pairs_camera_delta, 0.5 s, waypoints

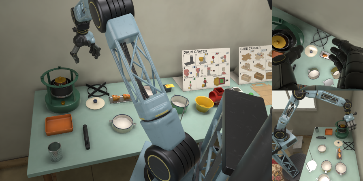R -302 -204 1267, -10 62 78, 78 -44 45, 87, tips 0 -58 176, 30 52 178, 0 53 178, -30 53 178. Base. Camera 1695, 10 -79 -60

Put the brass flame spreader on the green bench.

position x=-74 y=+21 z=-59 rotation rx=-4.3 ry=-7.1 rz=-8.9 grip=-4 thumb thumb_x=+0 thumb_y=+1 thumb_z=+0 index index_x=+0 index_y=+0 index_z=+0 middle middle_x=+0 middle_y=+0 middle_z=+1 ring ring_x=+0 ring_y=-1 ring_z=+1 | base forward=+0 left=+0 turn_left=+0.0
